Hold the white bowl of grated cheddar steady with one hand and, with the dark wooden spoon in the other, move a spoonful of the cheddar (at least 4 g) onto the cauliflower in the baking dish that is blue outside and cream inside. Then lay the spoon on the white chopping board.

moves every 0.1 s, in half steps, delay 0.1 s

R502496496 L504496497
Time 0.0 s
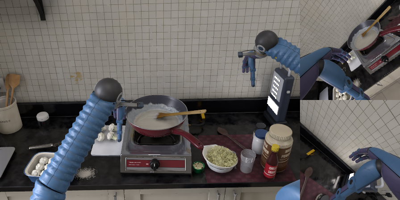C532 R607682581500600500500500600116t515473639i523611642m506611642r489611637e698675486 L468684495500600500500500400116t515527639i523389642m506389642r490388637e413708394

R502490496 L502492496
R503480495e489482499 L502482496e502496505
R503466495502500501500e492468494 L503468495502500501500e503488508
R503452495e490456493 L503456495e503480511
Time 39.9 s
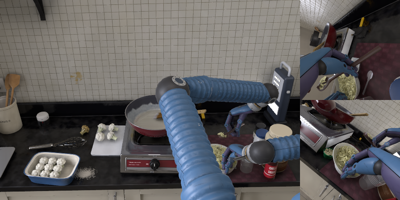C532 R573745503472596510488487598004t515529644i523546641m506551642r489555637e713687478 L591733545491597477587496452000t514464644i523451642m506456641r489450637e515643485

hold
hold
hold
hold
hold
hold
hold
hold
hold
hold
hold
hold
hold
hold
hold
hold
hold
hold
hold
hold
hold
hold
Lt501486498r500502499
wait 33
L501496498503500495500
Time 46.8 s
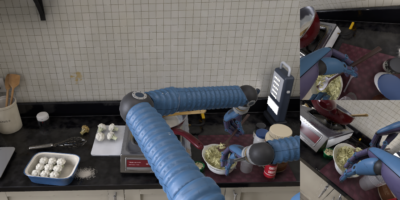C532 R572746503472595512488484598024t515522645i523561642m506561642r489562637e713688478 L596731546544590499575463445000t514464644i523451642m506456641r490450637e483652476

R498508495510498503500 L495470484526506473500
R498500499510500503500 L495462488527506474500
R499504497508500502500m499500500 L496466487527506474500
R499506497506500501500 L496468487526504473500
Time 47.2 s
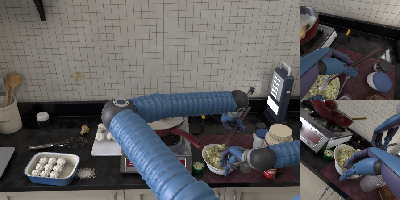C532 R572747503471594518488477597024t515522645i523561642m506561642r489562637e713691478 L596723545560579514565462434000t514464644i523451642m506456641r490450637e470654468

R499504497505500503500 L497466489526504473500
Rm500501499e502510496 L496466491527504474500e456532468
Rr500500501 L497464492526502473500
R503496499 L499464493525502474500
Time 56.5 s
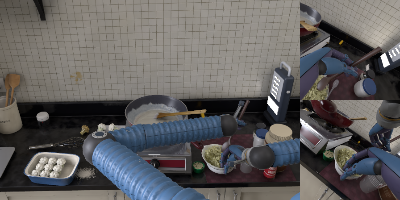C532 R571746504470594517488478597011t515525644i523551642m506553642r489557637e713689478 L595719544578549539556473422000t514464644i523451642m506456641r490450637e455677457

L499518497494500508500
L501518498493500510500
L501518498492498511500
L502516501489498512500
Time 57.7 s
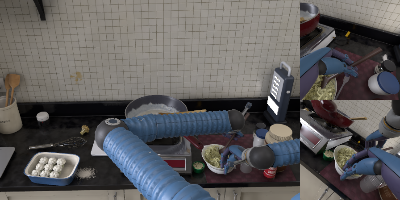C532 R571746504470594517488479597011t515525644i523550642m506553642r489557637e713690478 L594734544561575526565472429000t515464644i523451642m506456641r490451637e464670465

L497514494488498514500
L497514492488500514500
L497514492488500514500
L496514491488498514500e526490516
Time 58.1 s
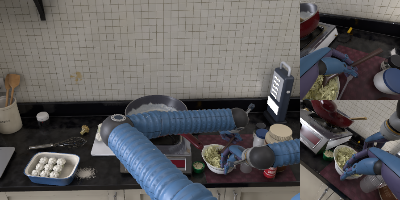C532 R571746504470594517488479597011t515525644i523550642m506553642r489557637e713690478 L593738543554581520567472432000t515464644i523451642m506456641r490450637e469669468

L496514491488498514500e526490516
L497512494488498514500e526490516
Rt500506500m500497499 L497512494488498514500
L500504496488500514500
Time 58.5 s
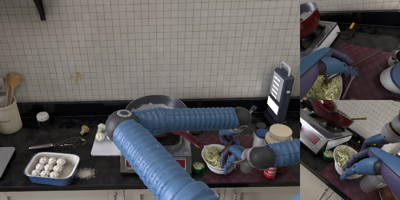C532 R572746504470594517488479597011t515525644i523550642m506553642r489557637e713690478 L591743541545589512571473435000t515464644i523451642m506456641r490450637e473666471

L501504498488498514500
L500504500488496514500
L499502502488496514500
L500502504486494513500
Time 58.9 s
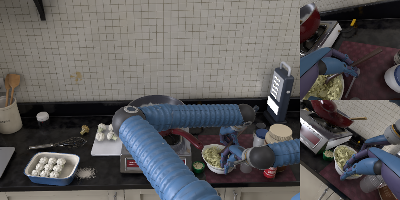C532 R572746504470594517488478597011t515525644i523550642m506553642r489557637e713689478 L590745541535593505575475439000t514464644i523451642m506456641r490450637e478664474

L499500506487492511500
L499500506487492511500
L499500506487492511500
L501496507486492513500e538492518
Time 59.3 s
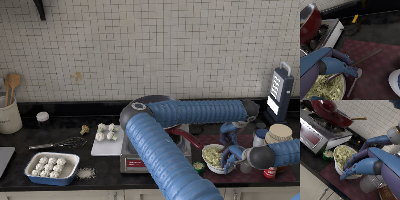C532 R572746504470594517488478597011t515525644i523550642m506553642r489557637e713690478 L589746542528596498580476445000t515464644i523451642m506456641r490450637e484663477

Re497500501 L501490507486492513500
L501486507486492513500
Rt501507500i499496499 L502470510488494510500
L504476502492496507500
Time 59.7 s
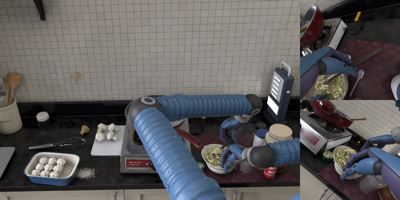C532 R572745504470594517488478597009t515527644i523550642m506553642r489557637e713689478 L589743544520597489585478453000t515464644i523451642m506456641r490450637e492659480

L506464501495498504500
L508452502
L509452500
L508462497
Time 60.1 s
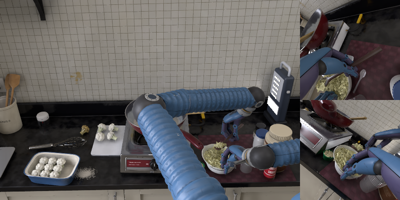C532 R572746504470594517488479597009t515527644i523549642m506553642r489557637e713689478 L590736544517598486586478454000t515464644i523451642m506456641r490450637e495657481

L504472497
L504484497
L501492498
L501496498
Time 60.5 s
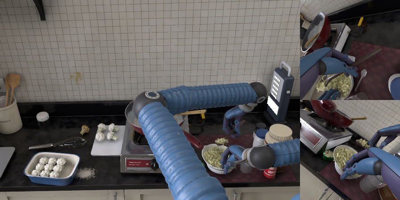C532 R572746504470594517488479597009t515527644i523549642m506553642r489557637e713689478 L591732544517598486586478454000t515464644i523451642m506456641r490450637e496654481

hold
hold
hold
hold
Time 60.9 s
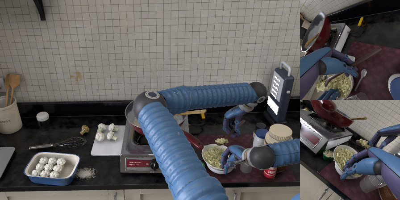C532 R572746504470594517488479597009t515527644i523549642m506553642r489557637e713689478 L591732544517598486586478454000t515464644i523451642m506456641r490450637e496654481

L497496496
hold
hold
hold
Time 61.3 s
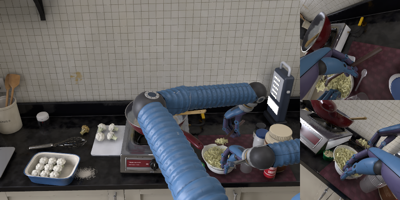C532 R572746504470594517488479597009t515527644i523549642m506553642r489557637e713689478 L591732544517598486586478454000t515464644i523451642m506456641r490450637e495654481

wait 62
L501492498
L501488498499500497500
L499482497498500495500
L498476499498498495500
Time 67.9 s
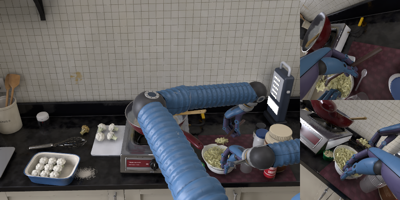C532 R572746504470594517488479597009t515527644i523549642m506553642r489557637e713689478 L591731544518597486586478454000t515464644i523451642m506456641r490450637e495654481

L496466498498500495500
L497458496497500494500
L496450495497500492500e491486495
L494442495497502492500e486480493
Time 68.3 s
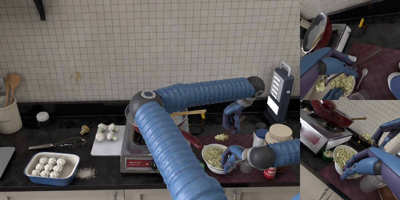C532 R572746504470594517488479597009t515527644i523549642m506553642r489557637e713689478 L591725544522596485585473455000t515464644i523451642m506456641r490450637e493653480

L489434490497504494500e482480491
L483428489497504494500e480474487
L475434487498504495500
L465440484497506496500
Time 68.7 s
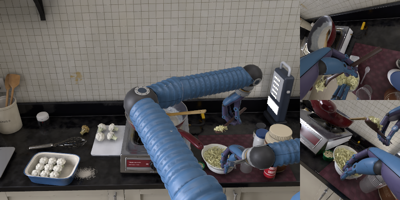C532 R572746504470594517488478597008t515527644i523549642m506552642r489557637e713689478 L589714543526595483583468454000t515464644i523451642m506456641r490450637e488647477

L455440483498506499500
L444450482500506500500
L431460480500508500500
L423468480500508500500e440494464
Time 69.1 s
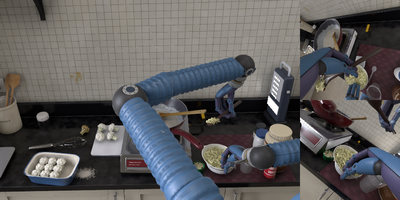C532 R572746504470594517488479597008t515527644i523549642m506552642r489557637e713689478 L580701539528594481580466451000t515464644i523451642m506456641r490450637e479643472

L415478478500508500500e435498460
L407486479500508500500e428500451
L401492478498508499500e428510449
L397494478497508501500e428512444
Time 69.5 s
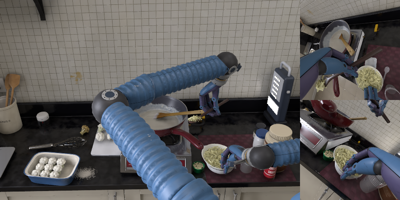C532 R571746504470594517488479597008t515527644i523549642m506552642r489557637e713689478 L561697535527594479577466446000t515464644i523451642m506456641r490450637e464642462

L397494478499508502500e429510441
L399496477500508500500e434516441
L398496479500508500500e434516436
L398496479499508502500e438516436
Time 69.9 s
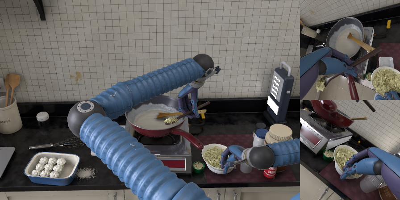C532 R571746504470594517488479597008t515527644i523549642m506552642r489557637e714689478 L542696531526594477574466442000t515464644i523451642m506456641r490450637e448644449

L398494479499508502500e445514437
L398494479499508502500e445514433
L398494476500508500500e449516433
L399494477502508501500e452518432
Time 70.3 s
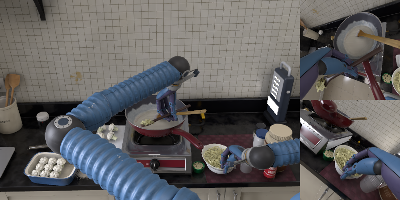C532 R571746504470594517488479597008t515527644i523549642m506552642r489557637e714689478 L520696527524594476571466438000t515464644i523451642m506456641r490450637e435646434

L398494479502508501500e457518435
L398496479499510502500e461520437
L400502479500510500500e466518439
L403510483500510500500e471520444
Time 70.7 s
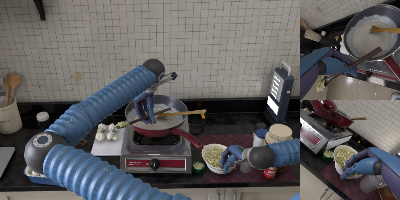C532 R571746504470594517488479597008t515527644i523549642m506552642r489557637e714689478 L494696522522594474566466433000t515464644i523451642m506456641r490450637e425650419

L406516485500512500500e472524445
L409520489502516501500e477520450
L412528490501518503500
L416536492499518502500
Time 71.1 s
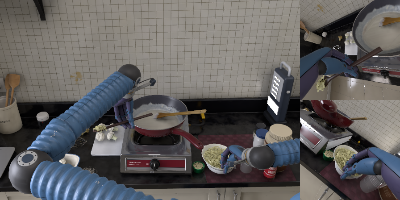C532 R571746504470594517488479597008t515527644i523549642m506552642r489557637e714689478 L474700519520594472559466427000t515464644i523451642m506456641r490450637e419654407

L419544496500520500500
L420550499500522500500
L424552499502520501500
L430552500503520499500
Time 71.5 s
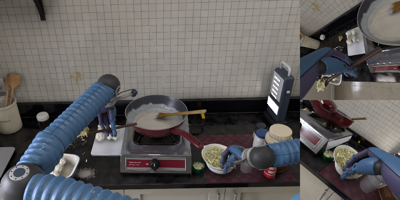C532 R571746504470594517488479597008t515527644i523549642m506552642r489557637e714689478 L455710518516594469548465419000t515464644i523451642m506456641r490450637e416659398

L433550499502518496500
L435546500502518496500e497510485
L437542499502516496500e497506492
L442538499502512496500
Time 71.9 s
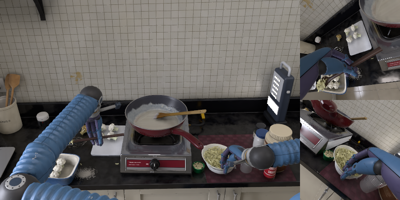C532 R571746504470594517488479597008t515527644i523549642m506552642r489557637e714689478 L440721518513594468535465413000t515464644i523451642m506456641r490450637e414662394

L446534499503510495500
L454530498503508495500
L461522498503506495500
L470516498500504496500
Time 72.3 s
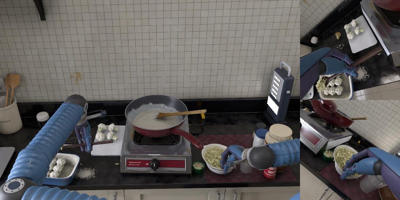C532 R571746504470594517488479597008t515527644i523549642m506552642r489557637e714689478 L429729518514593467527465411000t515464644i523451642m506456641r490450637e414664392

L477512497502504496500
L483508498502504496500
L488504498
L492502498
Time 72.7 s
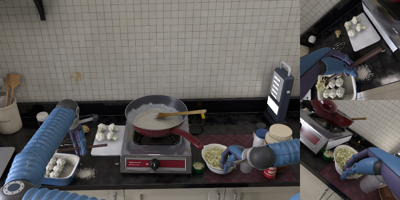C532 R571746504470594517488479597008t515527644i523549642m506552642r489557637e714689478 L423734518516593468523464409000t515464644i523451642m506456641r490450637e413665391

hold
hold
L501494498
hold
